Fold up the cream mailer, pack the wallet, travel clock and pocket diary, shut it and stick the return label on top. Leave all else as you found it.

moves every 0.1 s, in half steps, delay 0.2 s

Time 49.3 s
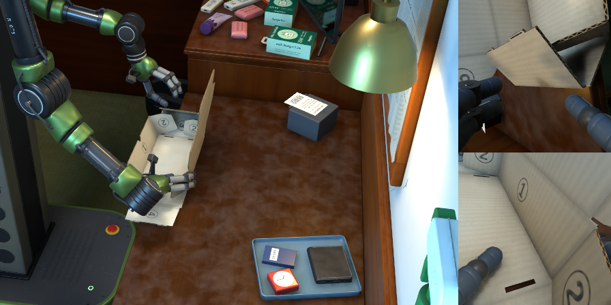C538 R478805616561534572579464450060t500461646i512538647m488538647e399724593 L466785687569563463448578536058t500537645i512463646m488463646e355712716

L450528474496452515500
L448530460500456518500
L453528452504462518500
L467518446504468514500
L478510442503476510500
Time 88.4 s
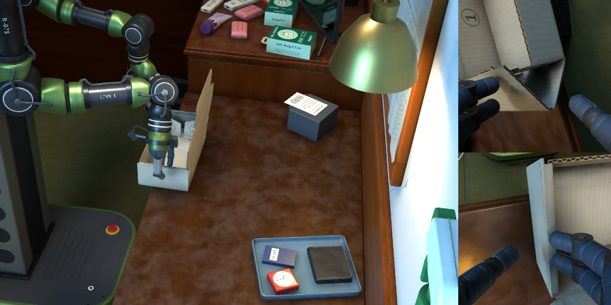C538 R468791609505597522517478596028t500477645i512522646m488523647e384724598 L459789682548580464435560547064t500541645i512460646m488460646e364716719

L534504512495550493500
Ri500501502 L543504508493550495500
L545506504494550497500
L544506498494552497500
Rm500497500 L539508489494550497500
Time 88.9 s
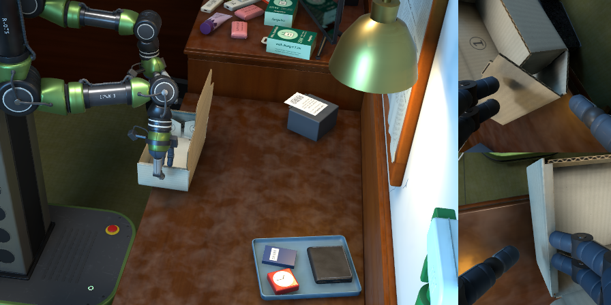C538 R467791609505597522517478596028t500477645i512522646m488523647e384724598 L465789685536575444460566563064t500541645i512460646m488460646e366718710

L529508476493548495500
L522510467493542495500
R494514499496500502500 L511510460496532497500
Ri500502502 L503510457499522496500
L496508456502514498500
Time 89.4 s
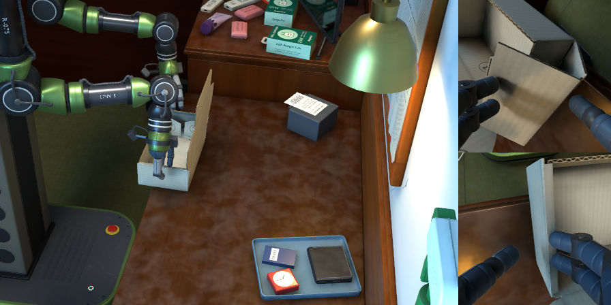C538 R467791609505597522517478596028t500477645i512522646m488522647e384724598 L471791681518571432483570569064t500541645i512460646m488460646e378722708

L492508457504508498500
L491506459506504499500
L493506463510502501500
L494506467514502502500
L496506470518500502500
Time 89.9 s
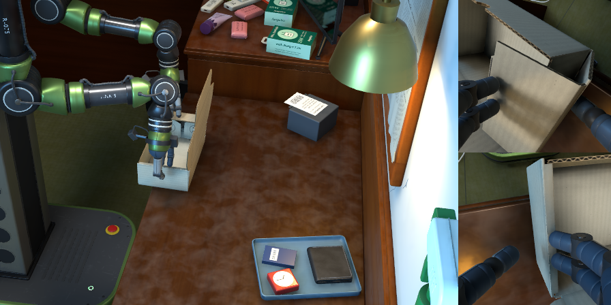C538 R467791609505598521518478596028t500477645i512522647m488522647e384724598 L470793673513572432490569572065t500542645i512460646m488460646e381722710

L497504478516500502500t500499501
Rm500497499 L498502486
hold
Ri500503502
Rm500497500
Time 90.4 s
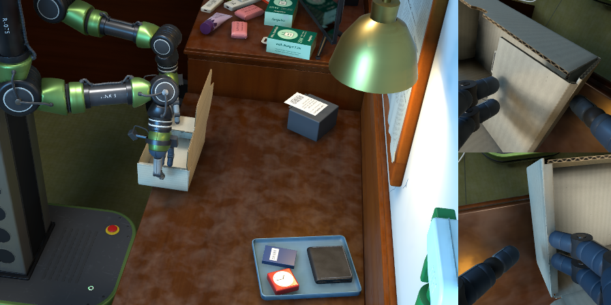C538 R467791609505598521518478596028t500477645i512522647m488522647e384724598 L469794669512579439489562578065t500542646i512460646m488460646e383723713

hold
L500502498502500500500i500504501m500504501
L501510492514502502500t500500499i500505500m500505500
L500518488531502504500i500505500m500505500
L500526486543504504500i500505500m500505500
L498530488547506504500i500505500m500505500
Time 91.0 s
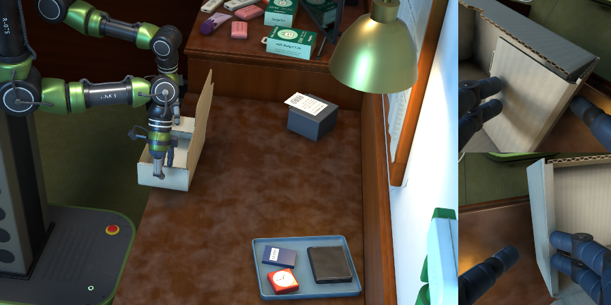C538 R467791609505598521518478596028t500477645i512522647m488522647e384724598 L470794669511581443489558581061t500542645i512463646m488464647e384723713

L499528492544506500500i500505500m500499500
L499526496540508497500i500505500m500498500
L500524500534512496500i500505500
L504522501528518494500t500499500i500500501m500501500
L504522503523520493500t500493500i500503499m500505499
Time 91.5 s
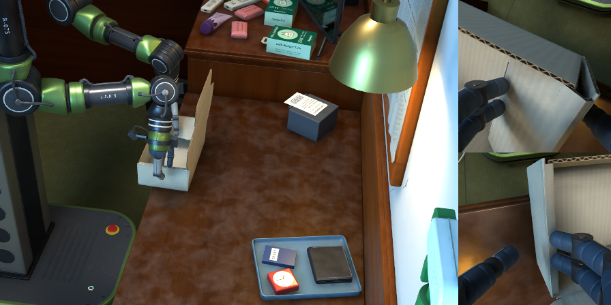C538 R467791609505598522517478596028t500477645i512522647m488522647e384724598 L469800668509594468492532594057t500542645i512469646m488465647e393724712

L506520503521522491500i500503499
L508520501521524491500t500494500i500504499m500505500
L508518501521524491500t500495500i500505500m500505500
L508516501521522491500i500505500m500505500
L508514503517516494500t500496500i500505500m500504500
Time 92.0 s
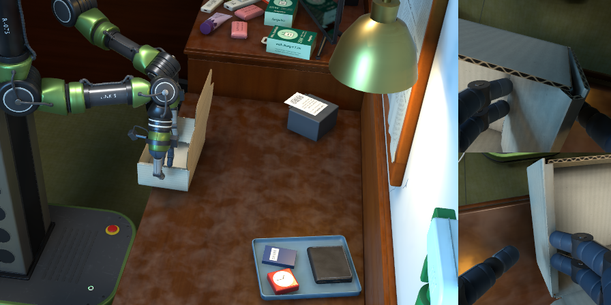C538 R467791609505598522517478596028t500477645i512522647m488522647e384724598 L471804668510598482507517598047t500535645i512472646m488470646e397724711

L509510505513510494500t500496500i500505500m500504500
L509508507t500495499i500505499m500505499
L507504509506502497500t500494499i500506499m500505499
L505504509t500494499i500507499m500506499
L506502511500500500500t500494499i500508499m500505499
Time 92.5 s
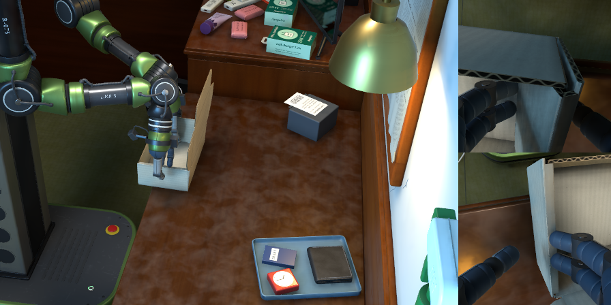C538 R467791609505598522517478596028t500477645i512522647m488522647e384724598 L472806669513599491516507598036t500529645i512477646m488476646e399725709

L504500512496500501500t500494499i500508499m500506500
L503498510492500501500t500494498i500508498m500506499
L503498508486500502500t500494499i500509498m500506499
L501496504482500502500t500493499i500509498m500507499
L501496504476500505500t500494499i500508498m500507499
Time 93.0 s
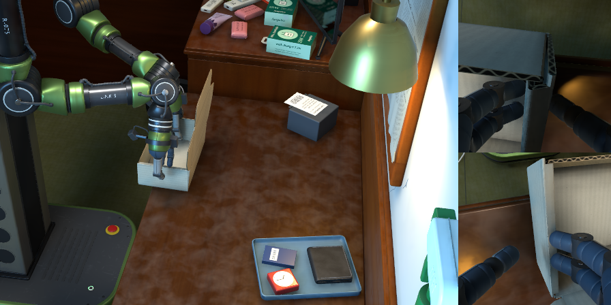C538 R467791609505598522517478596028t500477645i512522647m488522647e384724598 L473807671512599489517508598018t500519643i512485645m488484645e398724710

L501494504472500506500t500494498i500508498m500507498
L501494506471500506500t500494498i500509498m500507498
L501494504476500503500t500493498i500510497m500508497
Lt500493498i500510496m500509497
Lt500492498i500511496m500510497
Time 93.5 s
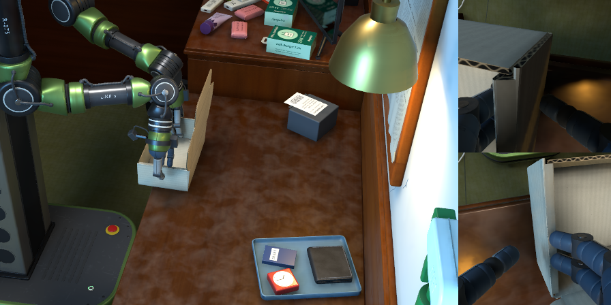C538 R467791609505598522517478596028t500477645i512522647m488522647e384724598 L474806672509596473516525595006t500512641i512491645m488489645e395724711

Lt500491497i500512495m500511496
Lt500490496i500514494m500512495
Lt500489495i500515493m500514494
L500500502502500500500t500488495
L500502500510500499500i500516493m500515494
L500504498522500497500t500487494m500515493
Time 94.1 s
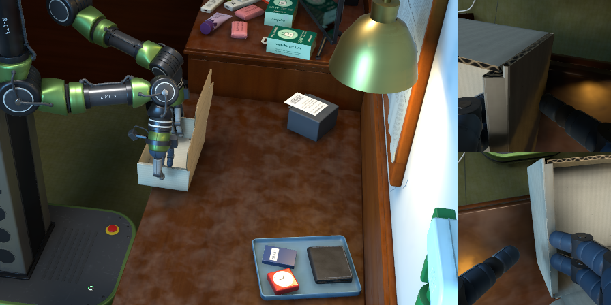C538 R467791609505598522517478596028t500477645i512522647m488522647e384724598 L474806672509595469516529594004t500512642i512491646m488490645e393724712

L500506498529500494500t500486494i500517492m500516493
L499508496535500493500
L499510496535500493500
L498512496531500494500
L498514498522500497500
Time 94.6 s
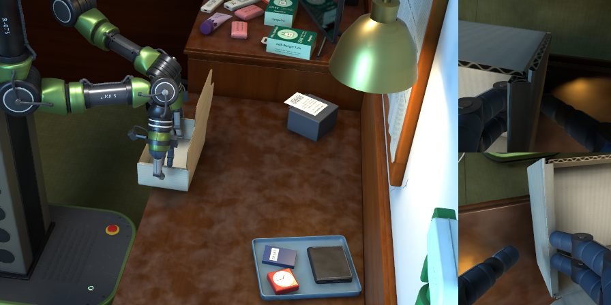C538 R467791609505598522517478596028t500477645i512522647m488522647e384724598 L474807671511598484517514598003t500512642i512492645m488491645e396724711

L498512500514500498500
Ri500503501 Lt500485493m500513495
hold
hold
L501508504t500488494i500512495m500509496
